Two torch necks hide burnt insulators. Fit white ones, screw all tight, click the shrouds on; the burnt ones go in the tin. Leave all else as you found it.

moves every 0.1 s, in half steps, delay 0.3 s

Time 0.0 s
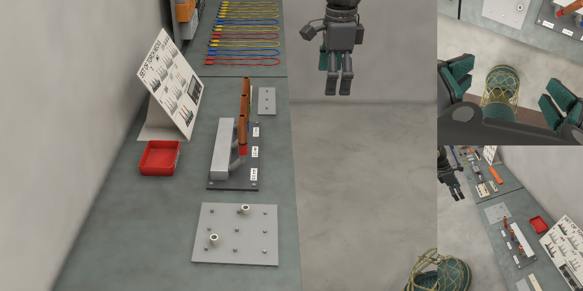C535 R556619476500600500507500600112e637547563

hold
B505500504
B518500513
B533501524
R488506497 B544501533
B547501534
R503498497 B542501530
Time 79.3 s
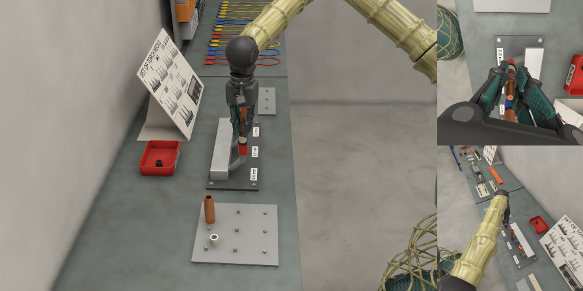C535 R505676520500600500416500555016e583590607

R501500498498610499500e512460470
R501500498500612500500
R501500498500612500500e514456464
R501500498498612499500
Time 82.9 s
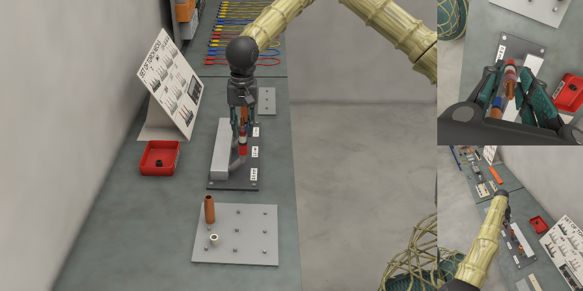C535 R506676520500600500400500498028e582596610

R500498500500392500500
R500500500500394500500e493528511
R501500498502394501500
R500500500502392501500e494526509
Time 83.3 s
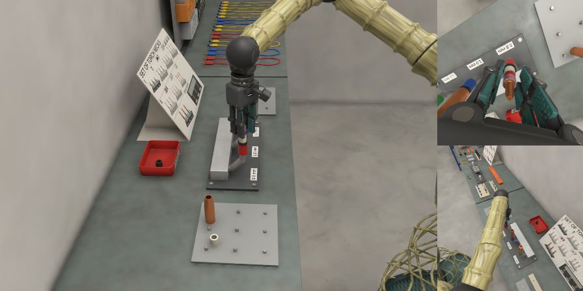C535 R505676520500600500439500421028e579604613

R500498500500394500500
R502502501500394500500e495528511
R500500500500410500500
R501500498500452500500
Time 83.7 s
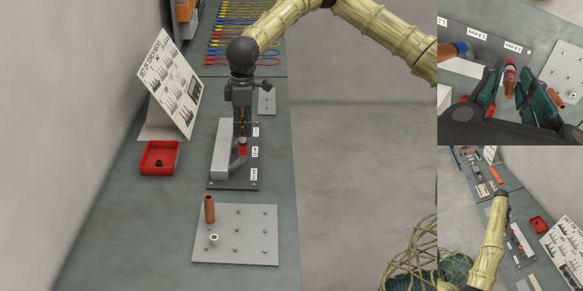C535 R505676520500600500514500401028e578609615

R501498498500486500500
hold
hold
R501500498500524500471
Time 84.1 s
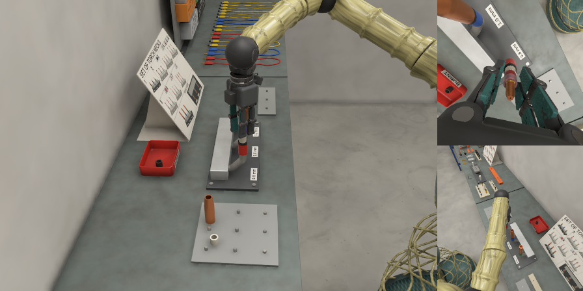C535 R506676520500600500553500415028e577612616

R501500498500548500500e501494498
R501500498500574500500
R501500498500596500500e504482493
R501500498500606500500
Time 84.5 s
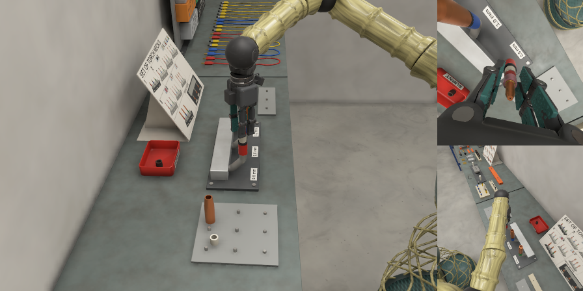C535 R506676520500600500542500409028e578611616

R501500498500606500500e506476491
R501500498500606500500
R501500498500606500500e506474491
R501500498500606500500
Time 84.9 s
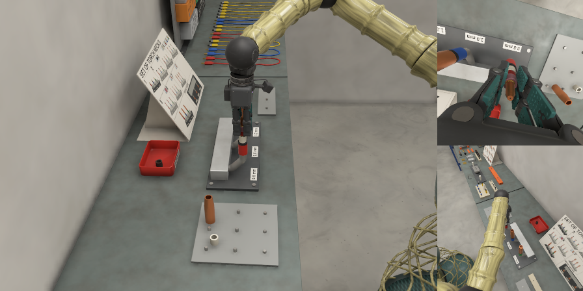C535 R505676520500600500464500407016e579606614

R501500498498608499500e507472487
R501500498498606499500
R501500498498606499500e507474487
R501500496498606499500
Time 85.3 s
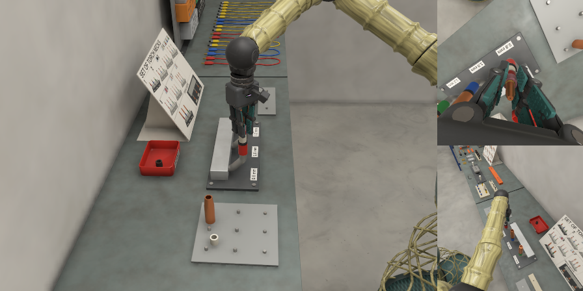C535 R505676520500600500408500460016e580600611

R501500496498606499500e508470484
R501500498498608499500
R501500498498606499500e509468482
R499500498498606499500
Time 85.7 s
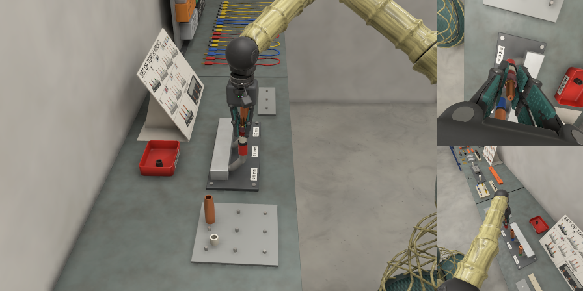C535 R505676520500600500407500537016e582593608

R499500498498608499500e511464476
R499500498500612500500e511462474
R499500498500612500500
R499500498498612499500e514454464
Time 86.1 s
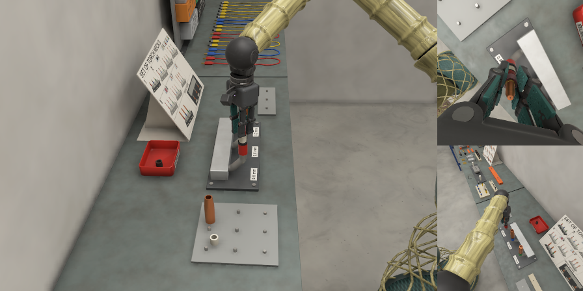C535 R505676520500600500463500593016e585585603

R499500498498612499500e514456462
R501498498500612500500e515454458
R501498498500612500500
R501498498500612500500e516450446
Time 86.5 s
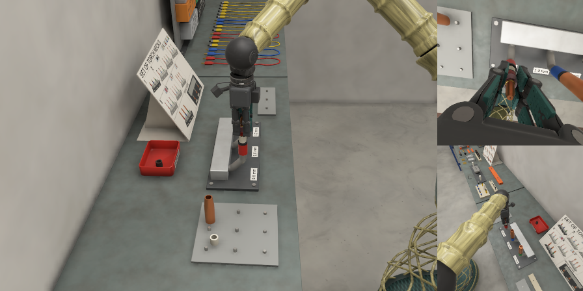C535 R505676520500600500544500590016e588575595

R501498498500612500500
R501498498500612500500e517452434
R501498498500612500500
R501498498500594500500e515462436
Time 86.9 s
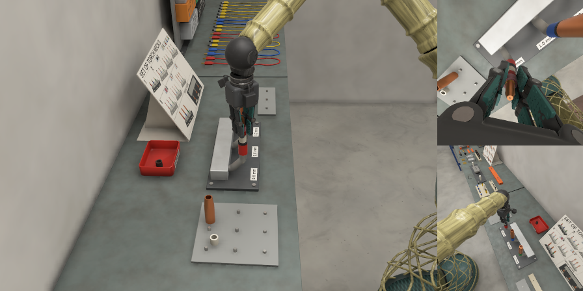C535 R505676520500600500596500527016e591565584

R501498498502552501500
hold
hold
R501498498500476500512
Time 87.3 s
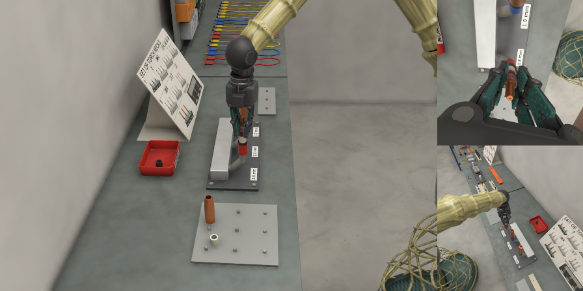C535 R505676520500600500593500464016e595557572

R501498498500450500500e490522537
R500500500500422500500
R499502502500402500500e483544566
R498500499502392501500e482552570
